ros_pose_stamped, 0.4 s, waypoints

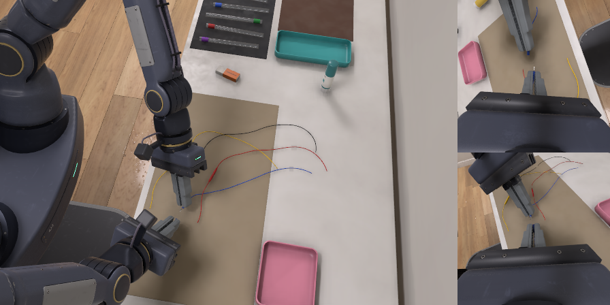R 418 -45 47, 28 76 -59, 94 -35 0, 4. L 429 19 32, 21 -52 -83, -82 36 -44, 4. Camera 551 -404 885, -5 54 -84, 99 16 4
right_pose: {position: {x: 0.4179, y: -0.0454, z: 0.0466}, orientation: {x: -0.731, y: -0.510, z: -0.372, w: 0.259}}
right_gripper: {position: 0.0036}
left_pose: {position: {x: 0.4290, y: 0.0194, z: 0.0316}, orientation: {x: 0.485, y: -0.825, z: 0.288, w: 0.042}}
left_gripper: {position: 0.0036}

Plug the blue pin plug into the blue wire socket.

right_pose: {position: {x: 0.4237, y: -0.0295, z: 0.0452}, orientation: {x: -0.740, y: -0.497, z: -0.377, w: 0.253}}
right_gripper: {position: 0.0004}
left_pose: {position: {x: 0.4312, y: 0.0220, z: 0.0363}, orientation: {x: 0.442, y: -0.799, z: 0.404, w: -0.046}}
left_gripper: {position: 0.0000}
